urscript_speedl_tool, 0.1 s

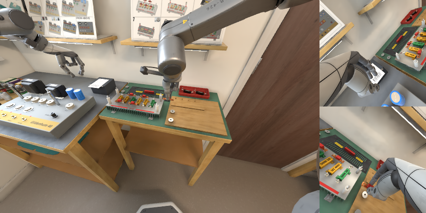R 42 296 416, 0 100 0, 24 0 97, 0, tips 17 40 134, 18 64 135, 7 48 71, -11 45 63. L -433 232 532, 0 100 0, -55 0 -84, 21, tips 15 -32 134, 26 -69 136, 7 -70 135, -11 -44 71. Base. Head -5 41. Camera 421, 0 65 76, 100 0 0

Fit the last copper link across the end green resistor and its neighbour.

speedl(in_tool([0.266, -0.021, 0.024, 0.00, 0.00, 0.00]), a=5) # right
rq_move(255) # right
set_thumb([0.000, 0.000, 0.000]) # right
set_index([0.000, 0.000, 0.000]) # right
set_middle([0.000, 0.001, -0.015]) # right
set_ring([0.000, 0.000, 0.000]) # right
speedl(in_tool([0.000, 0.000, 0.000, 0.00, 0.00, 0.00]), a=5) # left
rq_move(202) # left
set_thumb([0.000, 0.000, 0.000]) # left
set_index([0.000, 0.000, 0.000]) # left
set_middle([0.000, 0.000, 0.000]) # left
set_ring([0.000, 0.000, 0.000]) # left
set_base([0.000, 0.000, 0.00])
set_head([0.00, 0.00])
